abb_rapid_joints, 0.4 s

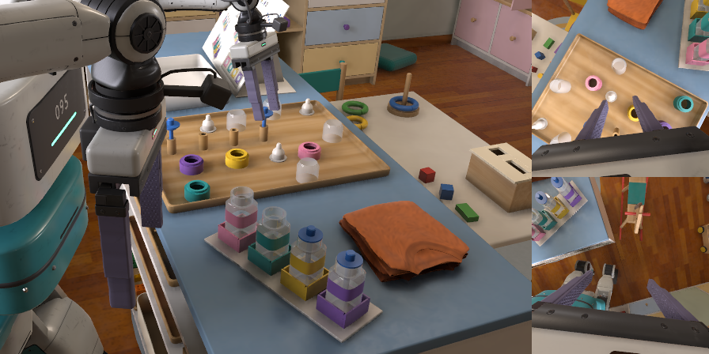R joints -12 134 45 123 -40 85 -127, 301 -219 323, 0 0 -100, 0 -100 0, 128. L joints 66 94 -64 91 -80 79 -31, 408 554 145, 24 -13 -96, -46 -89 1, 58. Torso joints 298. Base. Camera 452 -757 760, -2 85 -52, 100 6 5
T_ROB_R: MoveAbsJ [-12.2,134.4,44.7,122.7,-40.3,85.2,-126.6], vmax, fine, tool0;
T_ROB_R: g_MoveTo 128.0;
T_ROB_L: MoveAbsJ [65.7,94.4,-63.8,90.9,-79.7,78.5,-31.1], vmax, fine, tool0;
T_ROB_L: g_MoveTo 57.7;
Set_torso [297.6];
Set_base [0.0,0.0,0.0];

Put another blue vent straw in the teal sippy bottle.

T_ROB_L: MoveAbsJ [63.7,94.7,-63.9,72.6,-75.8,79.1,-47.7], vmax, fine, tool0;
Set_base [-0.3,0.0,0.0];
